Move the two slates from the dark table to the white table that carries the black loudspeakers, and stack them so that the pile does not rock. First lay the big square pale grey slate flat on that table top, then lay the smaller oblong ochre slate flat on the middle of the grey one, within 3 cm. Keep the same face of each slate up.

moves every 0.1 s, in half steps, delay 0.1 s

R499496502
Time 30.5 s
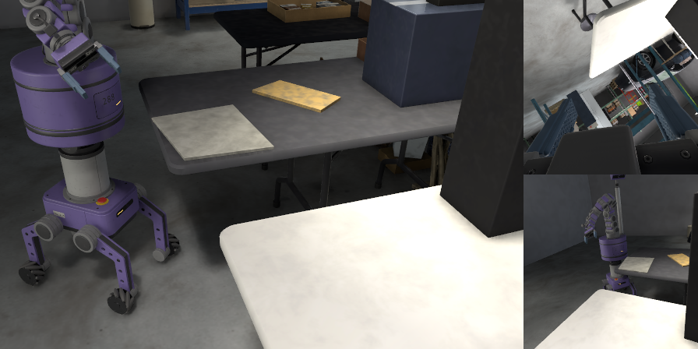C532 R408618550569548446572458555094e381544619

B498505500
R497498503 B493517500
B487531500
B483538500
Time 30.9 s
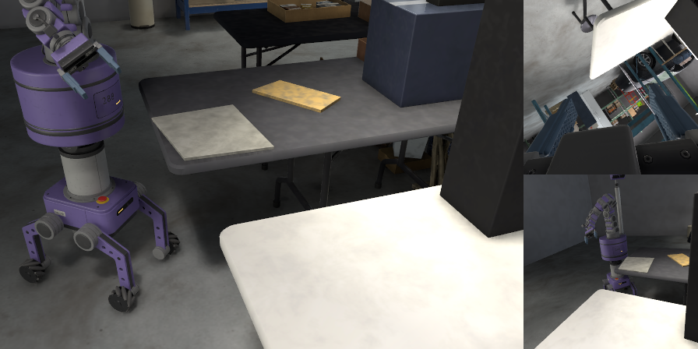C532 R407619553569548447572457555094e381544623

B484536500
B489525500
hold
hold
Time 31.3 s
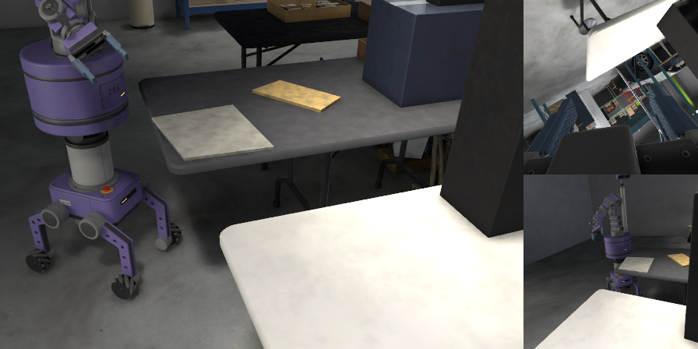C532 R408617573569548446572458555094e381544640

hold
hold
hold
hold
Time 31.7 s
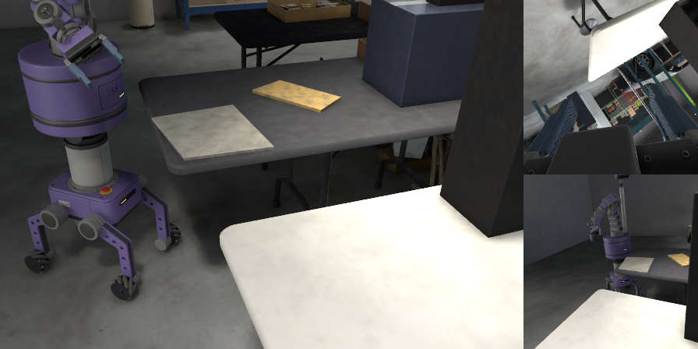C532 R406619568569548446572457555094e380544637

hold
hold
hold
hold
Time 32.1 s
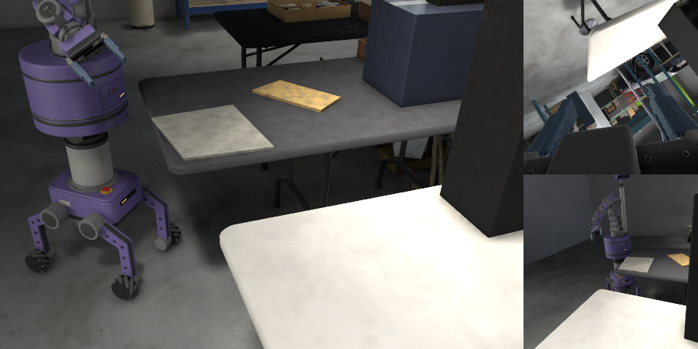C532 R407618569569548446572458555094e381544638

hold
R503498503501500498500
R510500501503502497500
R520502498505506494500
R530506496511508491500
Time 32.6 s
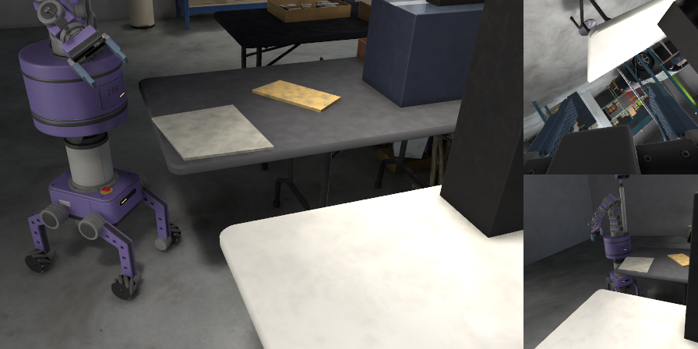C532 R408619569569548446572456553094e381544638

R541510495515510489500e515502492
R548516496519514487500e519504493
R555522500521516484500e521504491
R558526503526518482500e520504489
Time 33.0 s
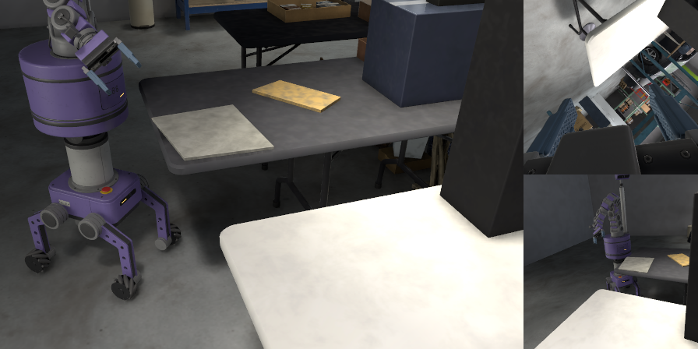C532 R418623567569548446572443540094e384544636

R562538508533522483500e525506487
R564548515537526484500e529510485
R563554522541528485500e531512485
R560558528544530485500e535514487
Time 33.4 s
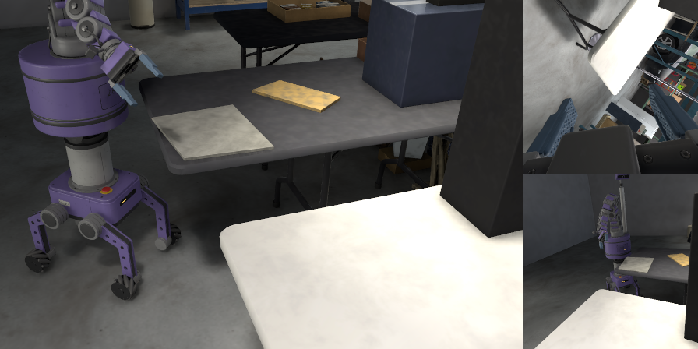C532 R432632569565554447568428511094e389546633

R561560534546534487500
R561560539546538487500
R556560551549540489500
R550566561552540492500
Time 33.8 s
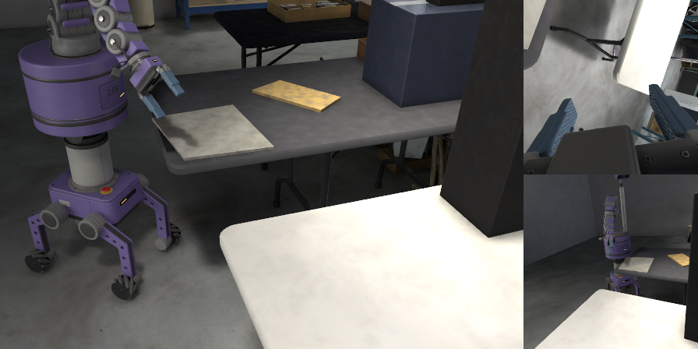C532 R446647576558565451557425467094e397550630

R547566572551540493500
R544562580552540495500
R542560589551540496500
R537556592549538498500
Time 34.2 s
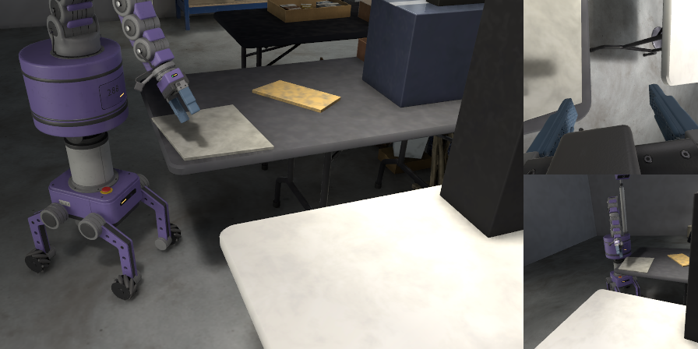C532 R456661592548580463537444426094e407555631

R533552597548536499500
R530542594544534501500
R526536593543530502500
R522528585537526503500
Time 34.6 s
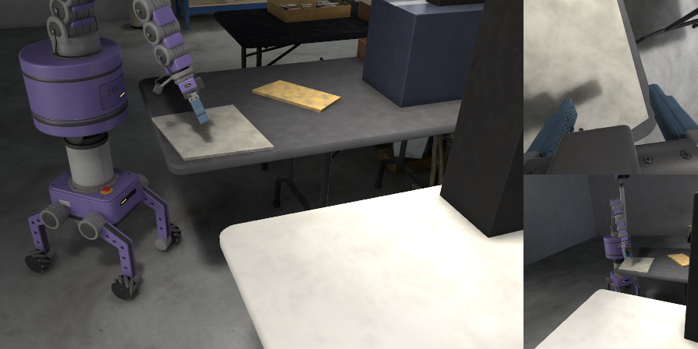C532 R463673613539590481513474404094e417560634

R517522572531520503500
R513516561526516504500
R508510546520512501500
R505504531513508500500
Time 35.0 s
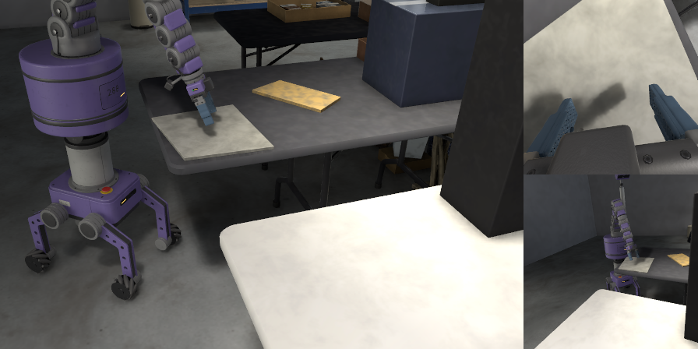C532 R467678628534594495498496400094e422563636

R501500514
R499498504
hold
hold
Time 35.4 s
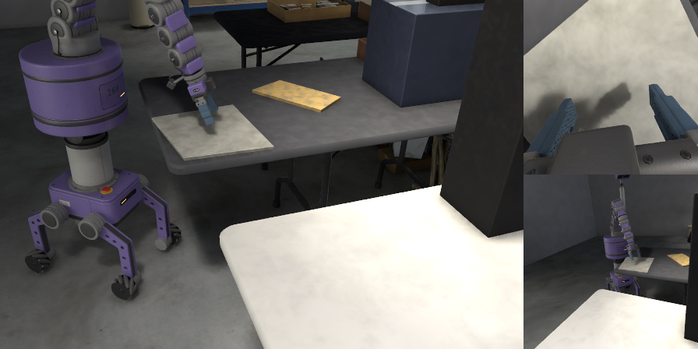C532 R468679631534594498495500400094e423564636

hold
hold
hold
R499494502
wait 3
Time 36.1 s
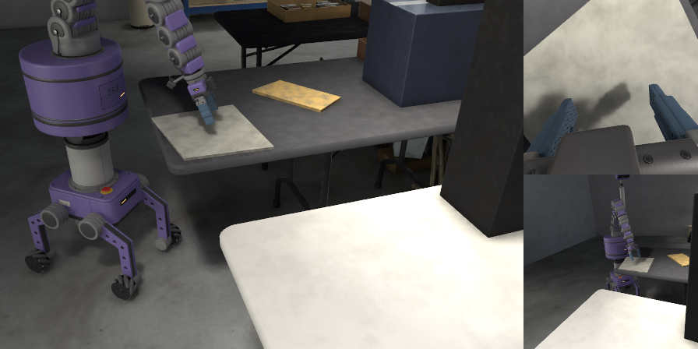C532 R468678631534594498495500400094e422564637

R500508500501506498500
R503520500500512497500
R507530501500516497500
R508536499500520497500
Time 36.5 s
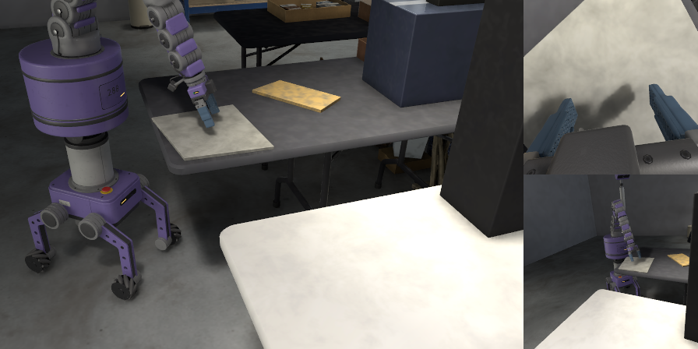C532 R468682631535594496489500401094e423566636

R506534500498516499500
R502526501498508499500
R500518500
R498516499
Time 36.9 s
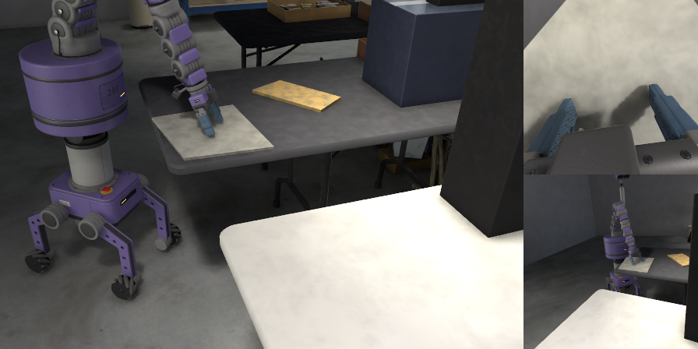C532 R470689631536593493480500402094e427573637

R499516502
R497522500
R484524497500502503500
R468524491
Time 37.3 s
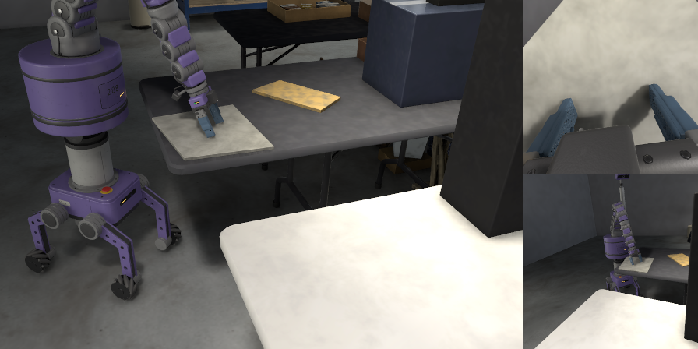C532 R470690631537593493480500402094e427574636

R448526484502504507500
R435526481503506508500
R433526480502508507500
R433526480502508507500
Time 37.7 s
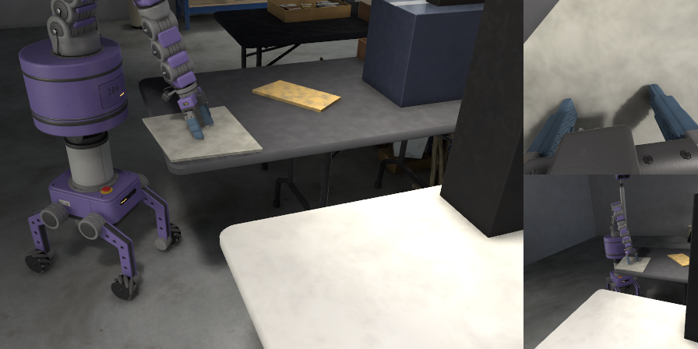C532 R459690628534594492476500403094e422573632

R435526478503506508500
R436526479503506508500
R446526483502506507500
R459526489
